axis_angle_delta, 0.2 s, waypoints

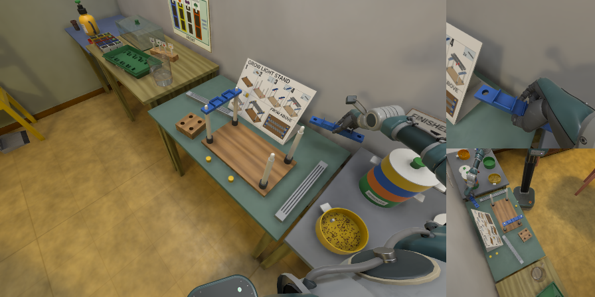R 537 -626 168, 27 23 -94, 65 -76 1, 19, tips 15 23 124, 15 69 125, 7 45 63, -10 42 57, -22 41 52. Base. Head -15 52. Camera 125 -27 738, 59 -15 -79, -26 -97 0

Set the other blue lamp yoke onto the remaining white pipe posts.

position: -0.9 1.8 4.4; rotation: 0.01 0.00 1.00 9.5; gripper: 0.3; thumb: 0.1 1.4 -0.3; index: 0.2 -1.2 -0.3; middle: 0.0 0.0 0.0; ring: 0.0 0.1 -0.1; little: 0.0 0.1 -0.1
base: 0.0 0.0 0.0
